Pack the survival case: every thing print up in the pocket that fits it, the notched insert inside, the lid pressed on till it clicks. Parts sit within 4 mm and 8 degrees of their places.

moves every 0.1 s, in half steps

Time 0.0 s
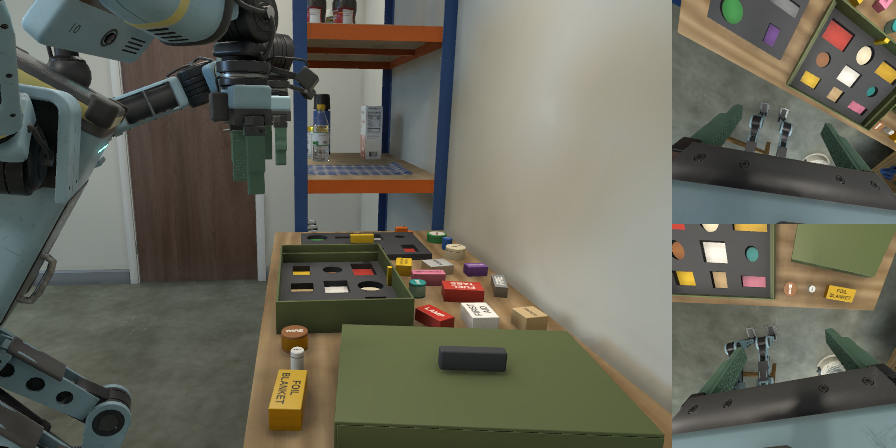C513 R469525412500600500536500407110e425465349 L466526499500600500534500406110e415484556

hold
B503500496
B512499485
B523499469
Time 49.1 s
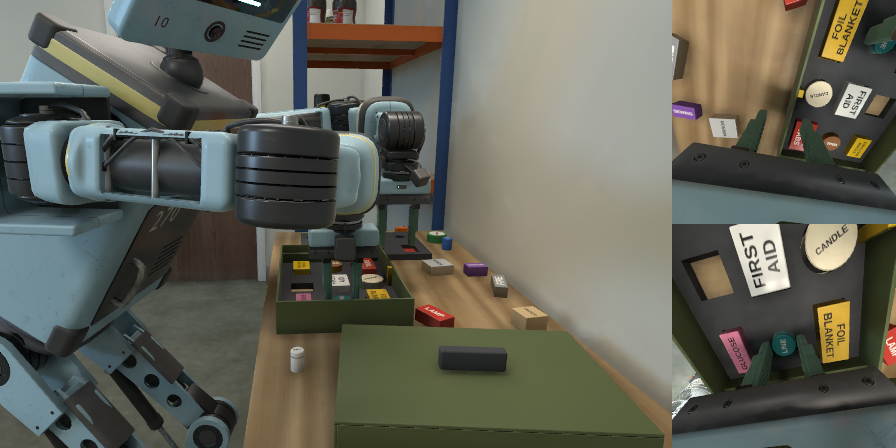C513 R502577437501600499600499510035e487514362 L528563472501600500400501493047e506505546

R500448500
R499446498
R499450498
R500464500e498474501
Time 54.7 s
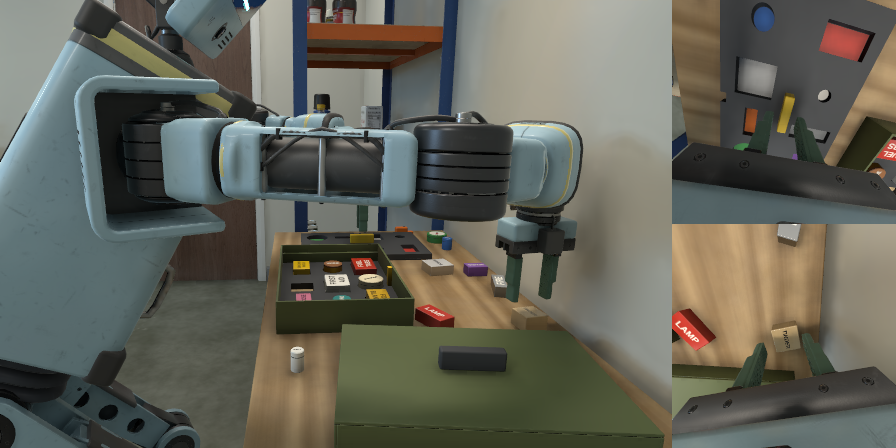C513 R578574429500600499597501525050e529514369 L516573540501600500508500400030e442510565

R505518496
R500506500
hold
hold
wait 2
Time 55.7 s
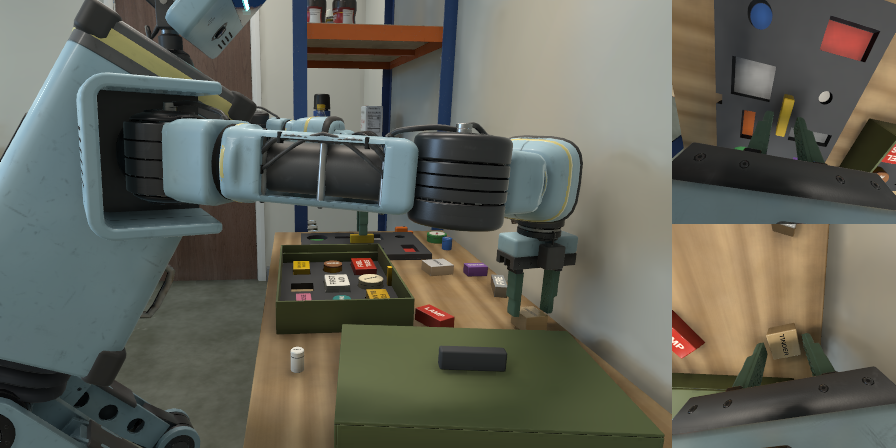C513 R578579428500600499597500525050e529516369 L516575540501600500508500400030e442511565

R500518500 L500530500
R500508500500500500487 L500524500
L500516500502502499500
L500508500
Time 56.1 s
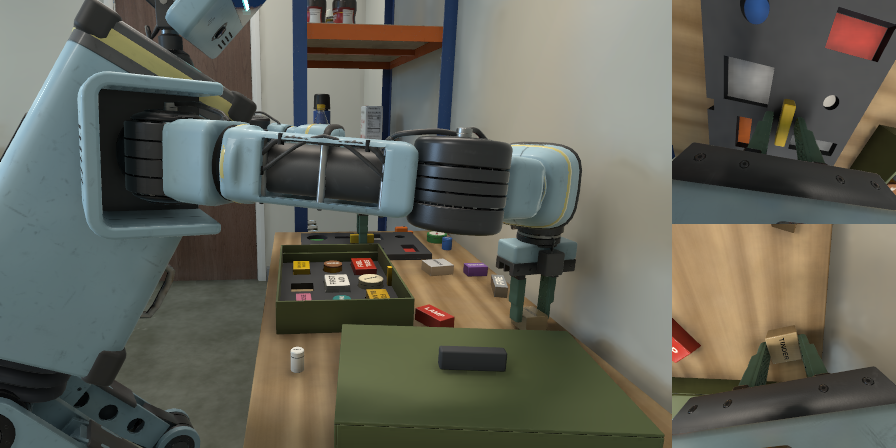C513 R578581428500600499597500525039e529517370 L516581540501600500507500400030e443514564

L500504500500500500500
L500502500500498500470
L500500500
hold
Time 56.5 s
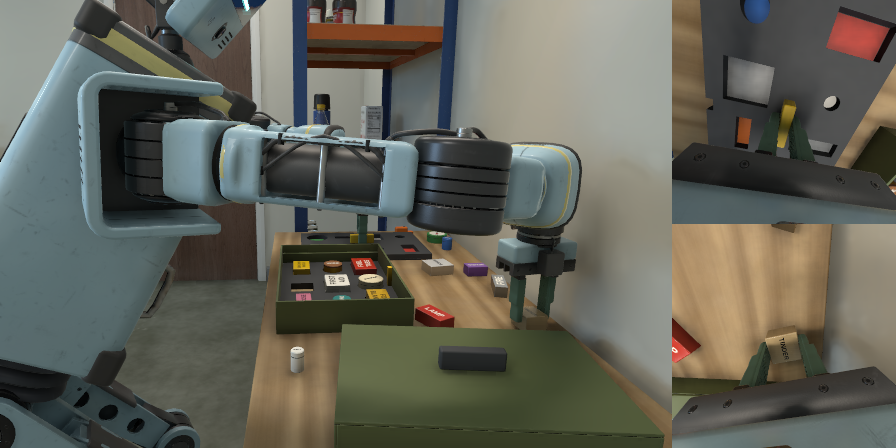C513 R578581428500600499597500525039e529517370 L516581540501600501508500400014e443514564

hold
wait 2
R500492500
R496480501
R485462505500502500500
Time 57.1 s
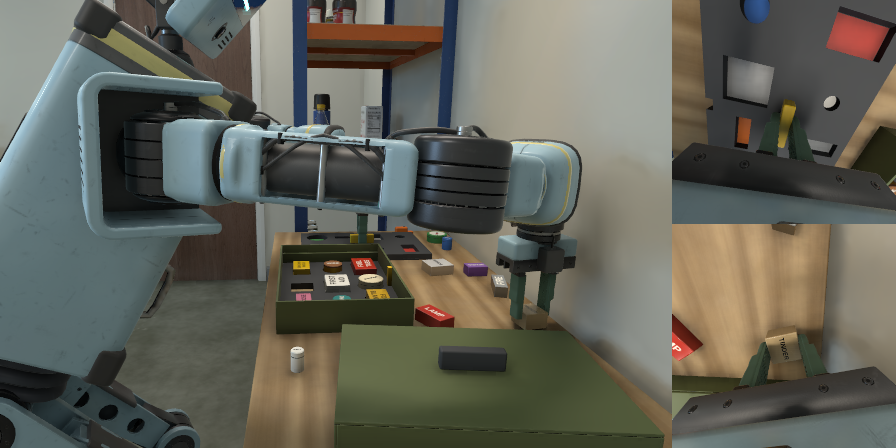C513 R578580428500600499597500525039e529517369 L516581540501600501508500400014e443514564

R468448510
R443442518500502500500
R423446527501504502500e494476483
R407460532501504502500e496480487
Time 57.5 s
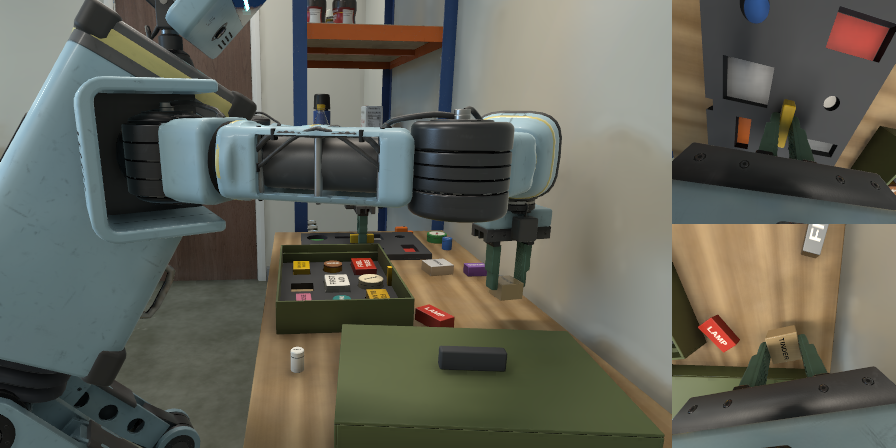C513 R566567433500600500597500522039e528512365 L516581540501600500508500400014e443515564

R401478532498504501500e498488492
R399490532498504501500e501494497 Le501494497
R398496535501506502500e501498504
R398500537e504496513
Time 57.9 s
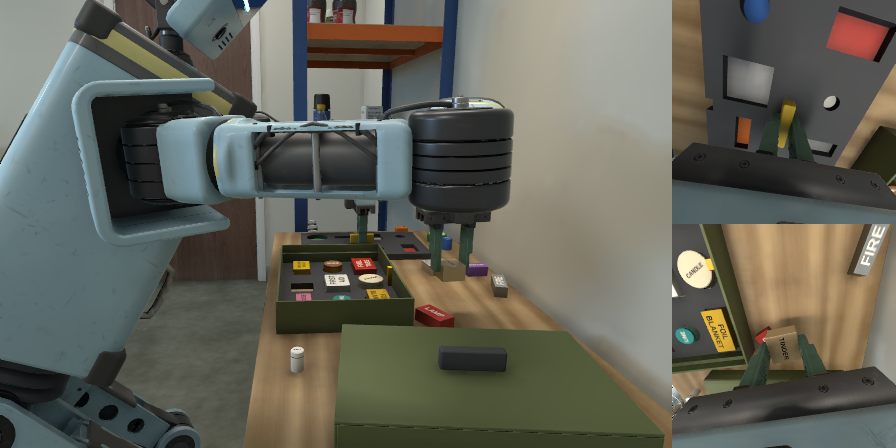C513 R544564440501600499598499519039e528510365 L516581540501600500508500400014e443514564

R398504535501504502500
R398500535501504502500
R399502532499504503500
R402500534499504503500
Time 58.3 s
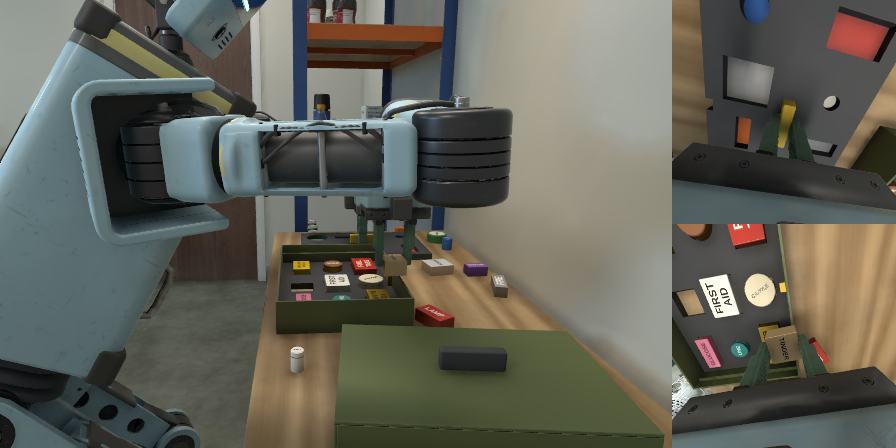C513 R522564448501600499599500516039e530510371 L516581540501600500508500400014e443514564

R402500534500506500500e512490557
R400502534500506500500
R402506534501504502500
R405520532501504502500
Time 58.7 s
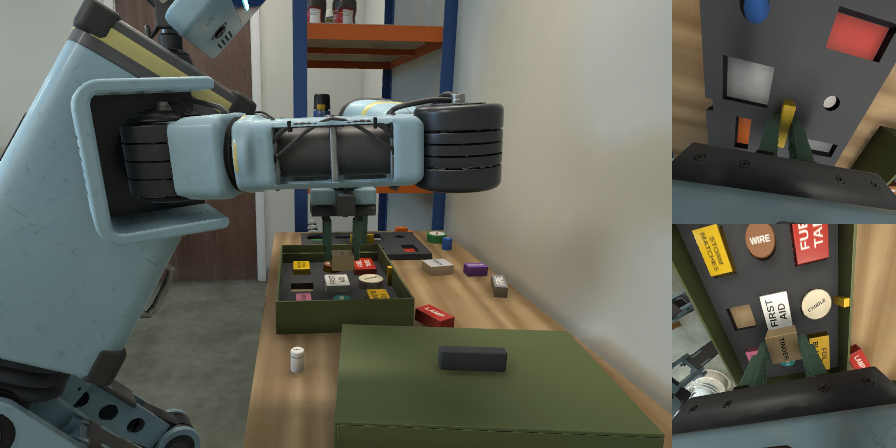C513 R502565454501600499599499512039e532509386 L516581540501600500508500400014e443514564

R417534529
R435542521501502502500
R458542513501502502500
R481530506500502500500
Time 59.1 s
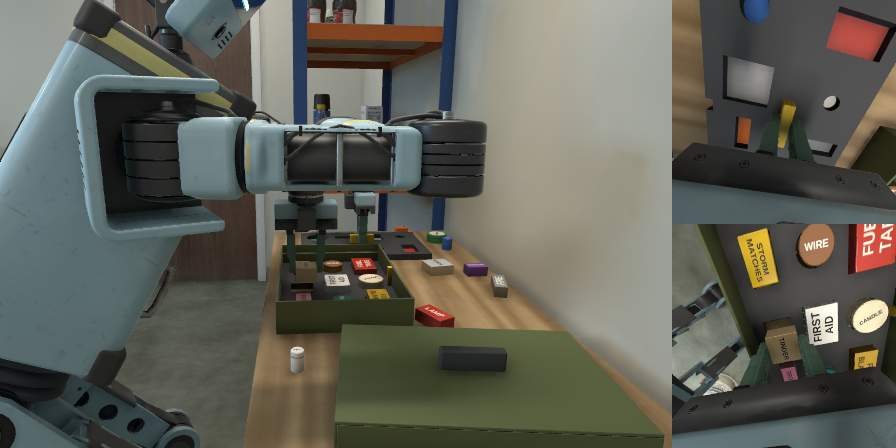C513 R485573460500600500599500510039e532514399 L516581540501600500508500400014e443514564

R494518502
R500508500
hold
hold
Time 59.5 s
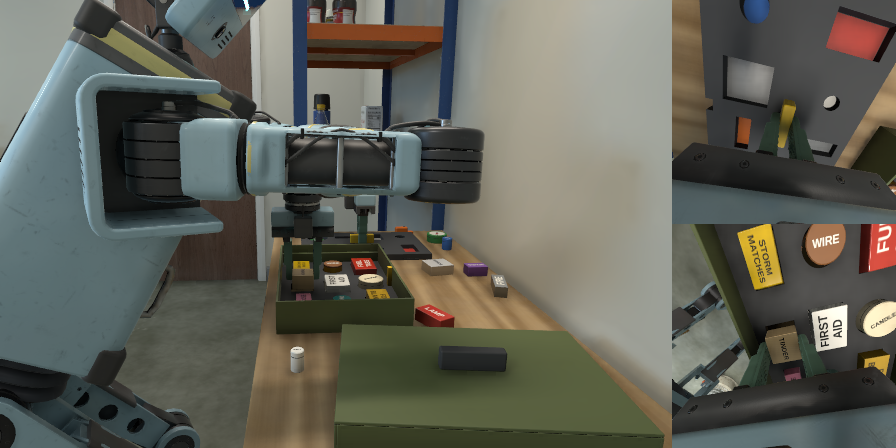C513 R484576460501600500600499510039e532516400 L516581540501600500508500400014e443514564

hold
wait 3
R499500503
R497500505
R499502504
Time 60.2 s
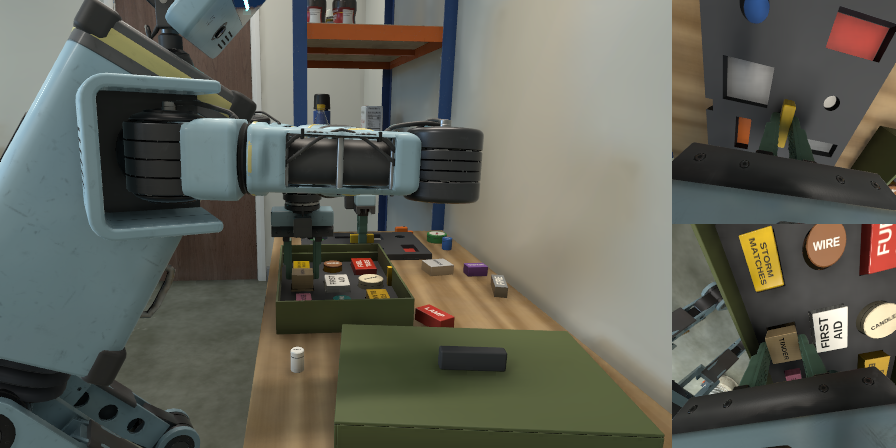C513 R484576461501600500600499510039e532516401 L516581540501600500508500400014e443514564

R499504504
R499508503e501500502
R498510501e501498502
R500510500
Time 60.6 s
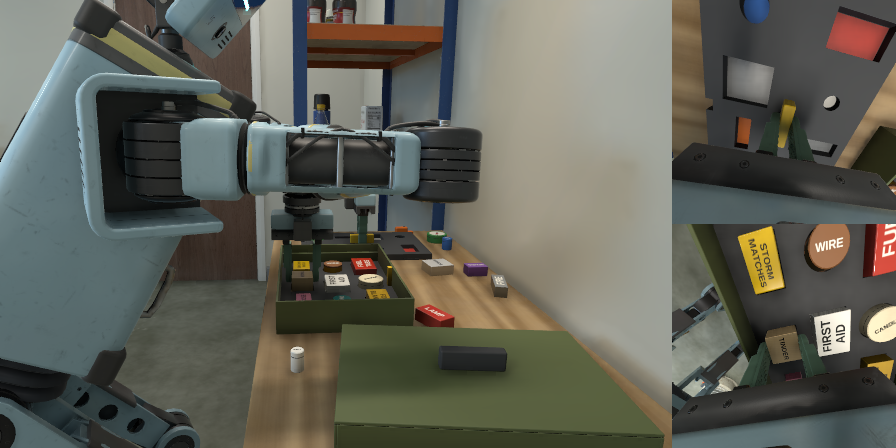C513 R484578462501600500600500510039e532516402 L516581540501600500508500400014e443514564

R500512500
R500512500
R500510500
hold
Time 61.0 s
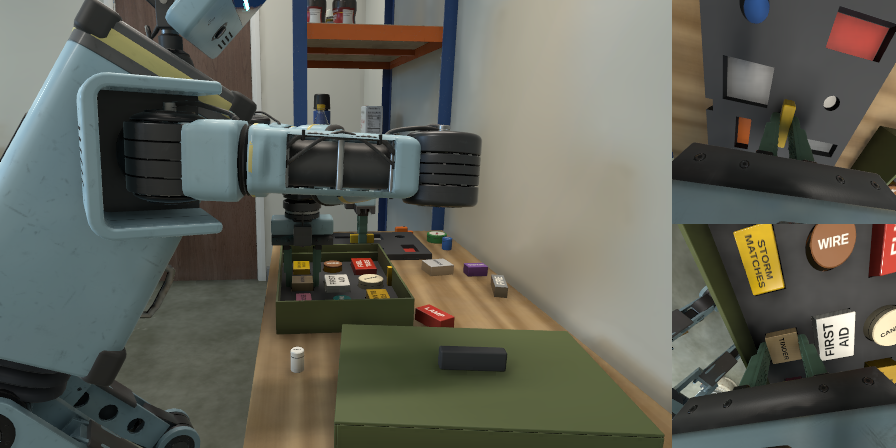C513 R484580462501600500600499510039e532517402 L516581540501600500508500400014e443514564

hold
hold
R500500500500500500504
hold
hold
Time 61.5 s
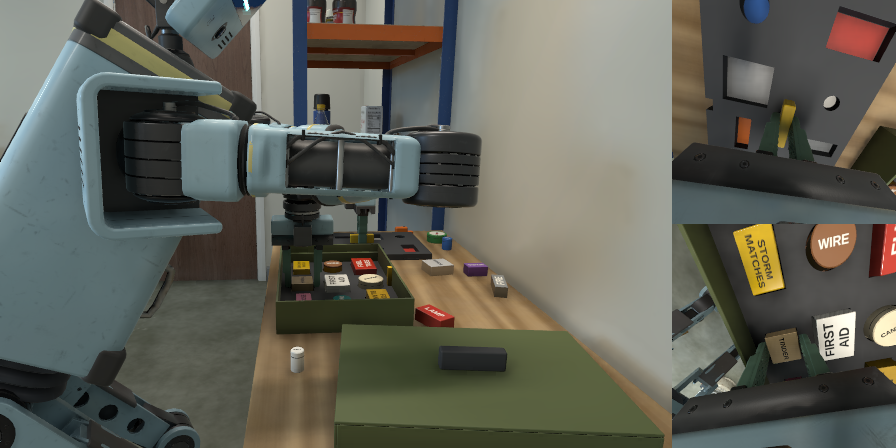C513 R484580462501600500600499510043e532518402 L516581540501600500508500400014e443514564

hold
R500496500
R500488500
R506474500
R517458501500502500500
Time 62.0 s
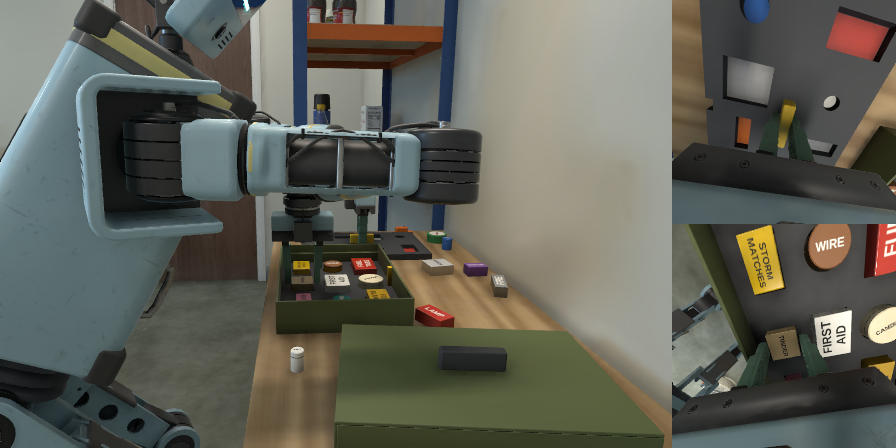C513 R485577462501600500600499510043e532516401 L516581540501600500508500400014e443514564

R537452503500504500500
R561458506500506500500
R580472506500508500500
R593486508500508500500
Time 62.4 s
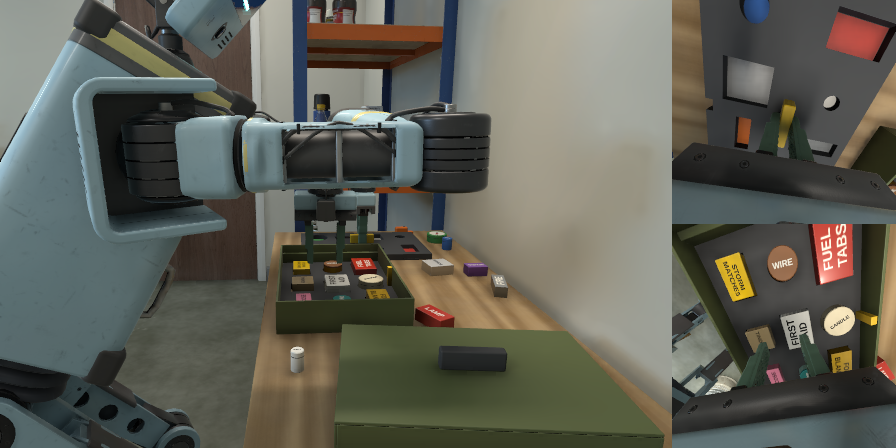C513 R495569463500600500600500506043e532511394 L516581540501600500508500400014e443514564

R599496508500510500521e500494462 L500494500
R601500507502510499500e499494471 L500484500
R599500508502510499500 L500466500
R601500507499510498500 L500450500
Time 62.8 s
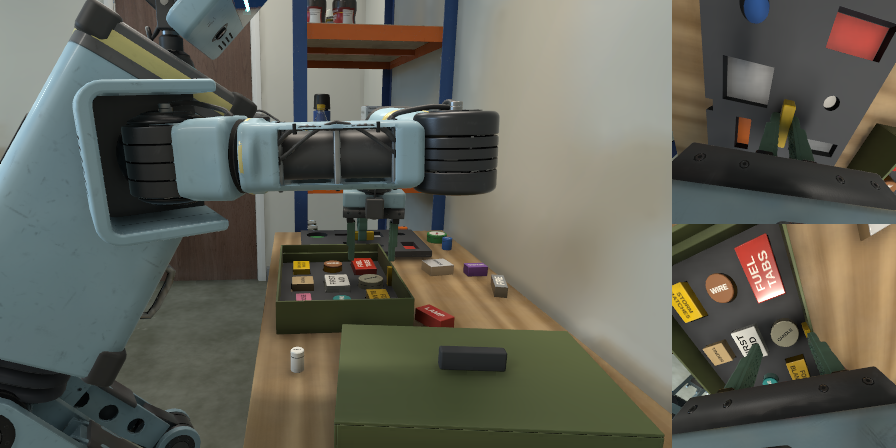C513 R519568464500600500600500498064e532511388 L515578540500600500508500400014e443513565

R602500509499508498500 L500436494500504500500
R600502510499508498500 L497436484500510500500
R599500508499510498500e500498515 L493440465500520500500e501468496
R599500508502510499500e500496521 L487446441500532500500e506468492
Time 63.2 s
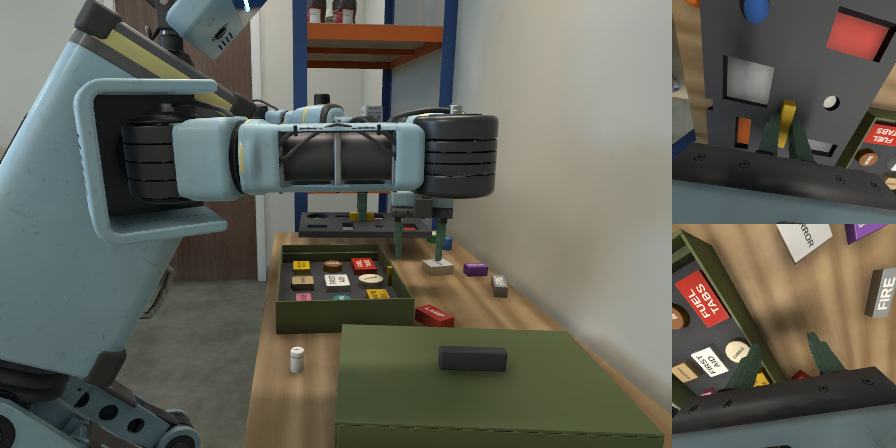C513 R542568466500600499600500491064e532511390 L515565536501600501500501400014e443506564

R601500507502510499500e500498527 L483460421500544500500e511476488
R602502509499510498500 L481480409500552500500e520488479
R598506511499508498500 L480494406498554501500e524494476
R589516509501508497500 L480498406498554501500
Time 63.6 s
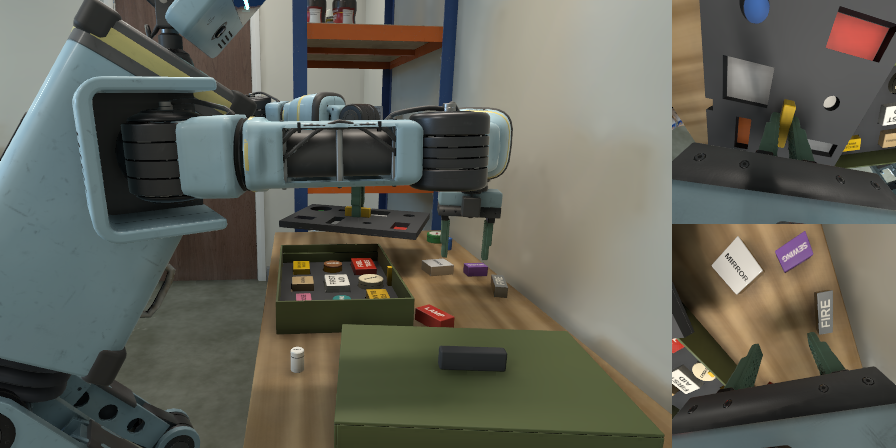C513 R561568468499600499599501484064e532511398 L512559520501600501467501405014e446503560

R571528506501508497500 L478498404500554500500
R550534505 L479496402500556500500
R527534504499502498500 L480500404501554502500
R509524503 L480500404500554500500e533496454
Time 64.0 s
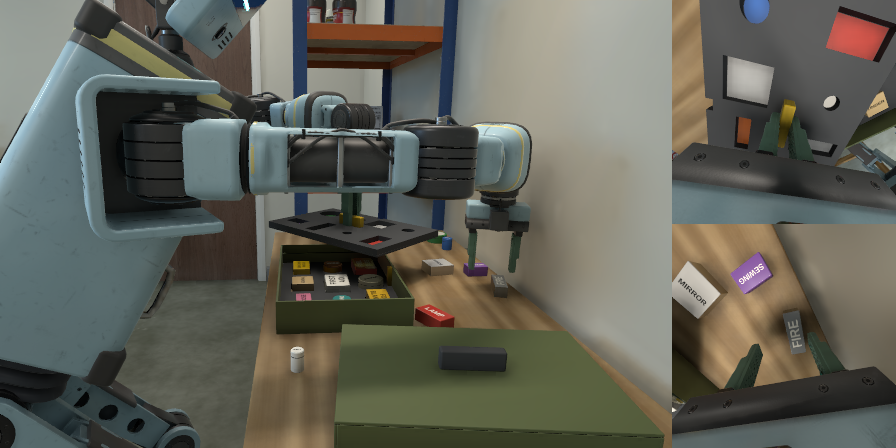C513 R575575469499600499598500480064e531516406 L506560496500600500427500431014e453503552

R503510503 L480498404500554500500e532494450
R501504502 L480496404500554500500e533500445
L481498407498552501500e530498444
L480500412500550500500
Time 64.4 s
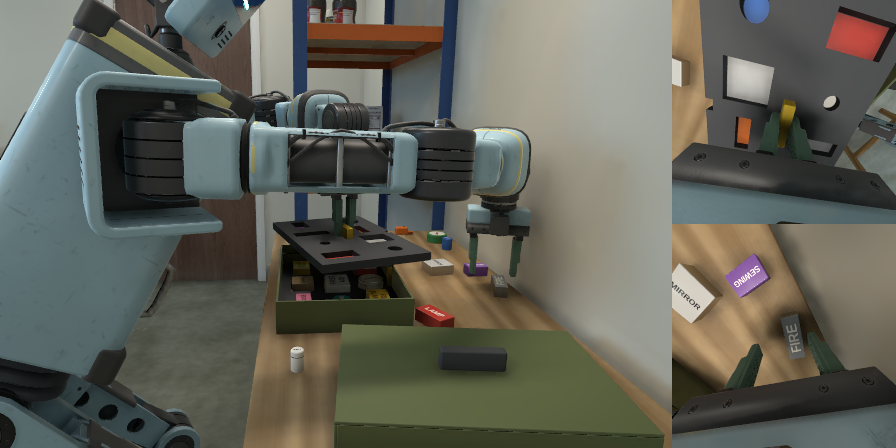C513 R576577469500600499598500480064e531516406 L502560474500600500406500467014e461503540

L484500425500542500500
L489506447500530500500
L495510470500518500500
L496514489
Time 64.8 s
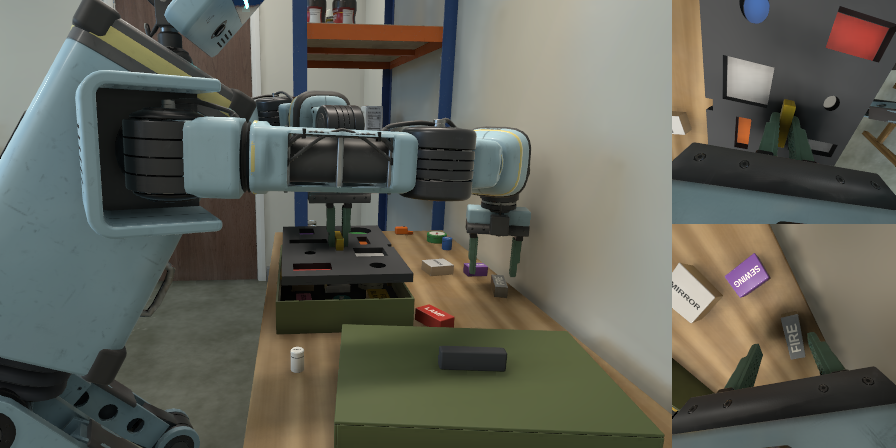C513 R576577469500600499598500480064e531516406 L500561462501600500400501491014e465504531

L499510496
L500504500498500501500
hold
hold
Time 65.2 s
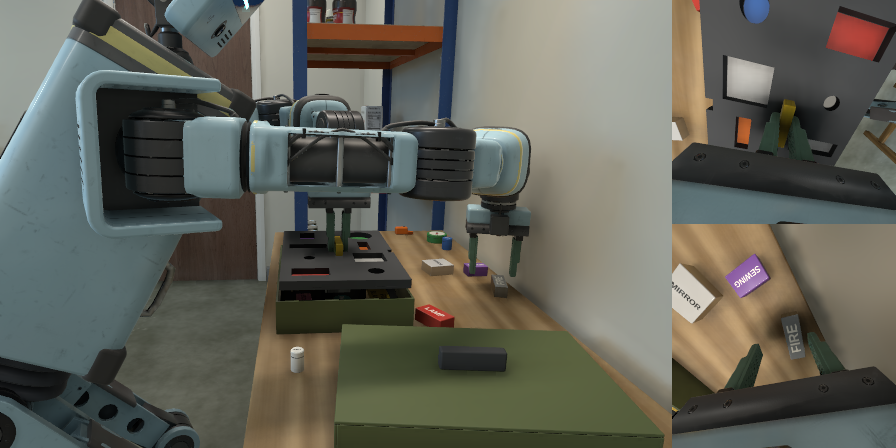C513 R576577469500600499598500480064e531516406 L499563461500600500400500493014e465505531

hold
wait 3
R499508498e503512495 L498500501e501508502
R499518496500502500500 L498504501
R499524496 L498508501
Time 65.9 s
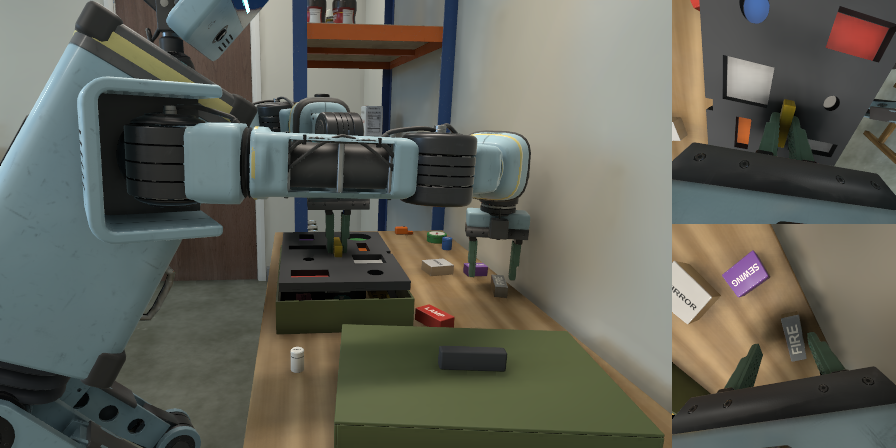C513 R575579469500600499598500479064e531518406 L499564462500600500400500492014e465507531

R502518499 L500508500499500498500
R500516500 L500516500
R500508500500500500460 L500514500
R500504500500500500460 L500512500
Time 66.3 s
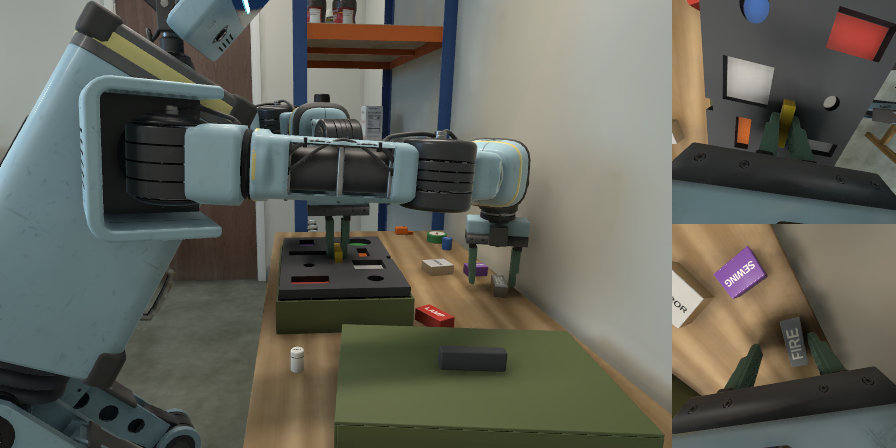C513 R576582469500600499598500479060e531520406 L499567462501600499400501492014e465508532

R500502500500500500461 L500512500
L500512500
L499512498
L499510498
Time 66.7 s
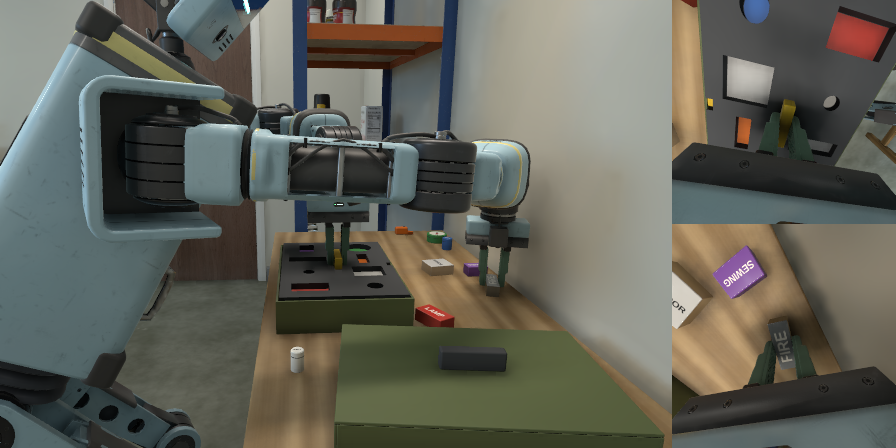C513 R576582469500600499598500479024e531520406 L499570462501600500400501492014e465510531

L500506500
L501502502
hold
L500500500
